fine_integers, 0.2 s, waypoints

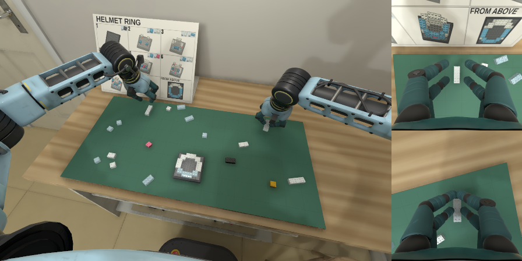R 579 -174 867, 36 -10 -93, -26 -96 0, 0, tips 19 -7 130, 19 6 130, -19 15 131, -19 -13 131. L 603 290 882, 38 -1 -93, -2 -100 0, 27, tips 19 22 131, 19 -21 131, -19 -22 131, -19 22 131. Base. Head 10 53. Camera 127 13 1354, 58 10 -80, 17 -98 0
57862,-17384,86670,30113,-4063,5824,0,1856,-694,13005,1857,642,13036,-1857,1453,13097,-1857,-1289,13099,60275,29000,88215,30770,-334,6033,2713,1857,2189,13109,1857,-2144,13120,-1857,-2178,13109,-1857,2196,13099,0,0,0,1749,9320

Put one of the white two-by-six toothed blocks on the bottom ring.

54598,-11924,88113,31023,1527,5976,0,1856,-502,12934,1857,405,12935,-1857,1029,12963,-1857,-751,12907,60276,29002,88214,30771,-334,6037,2711,1858,2193,13106,1857,-2150,13114,-1857,-2186,13103,-1857,2205,13094,-9,-7,-4,1769,9319
